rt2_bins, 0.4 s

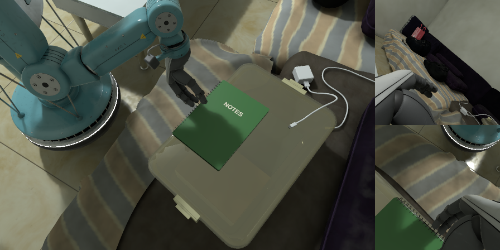R 502 -439 181, 43 -66 -62, -34 52 -78, 41, tips 15 19 124, 21 75 125, 4 75 125. L 295 104 229, 42 -90 -13, -91 -42 2, 96, tips 15 12 123, 21 -106 124, 4 -106 125. Camera 417 -763 714, 7 44 -89, 96 -27 -6

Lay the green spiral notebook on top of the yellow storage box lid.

0 140 109 128 128 128 128 146 128 128 128 128 128 128 127 128 128 128 128 128 128 128 128 0 128 128 128 128 128 128 128 128 128
